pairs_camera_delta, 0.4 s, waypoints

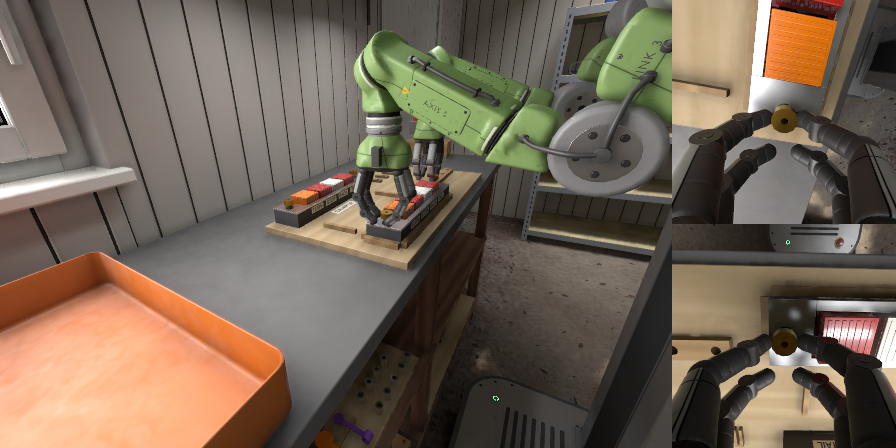R 245 -134 818, 6 91 40, -52 37 -77, 21, tips 19 -18 147, 18 20 147, -18 16 147, -18 -17 146. L 91 -17 577, 6 91 40, 90 12 -41, 20, tips 19 18 147, 18 -18 147, -18 -15 146, -18 15 146. Base. Camera 1152, -6 -91 -40

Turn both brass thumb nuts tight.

R: position x=+7 y=-2 z=+5 rotation rx=+1.9 ry=+27.3 rz=+12.0 grip=-18 thumb thumb_x=+0 thumb_y=+16 thumb_z=-7 index index_x=+0 index_y=-22 index_z=-9 middle middle_x=+0 middle_y=-20 middle_z=-9 ring ring_x=+0 ring_y=+20 ring_z=-8 | L: position x=-7 y=-2 z=+6 rotation rx=+1.8 ry=+27.2 rz=+11.8 grip=-17 thumb thumb_x=+0 thumb_y=-17 thumb_z=-7 index index_x=+0 index_y=+25 index_z=-11 middle middle_x=+0 middle_y=+18 middle_z=-9 ring ring_x=+0 ring_y=-18 ring_z=-9 | base forward=+0 left=+0 turn_left=+0.0
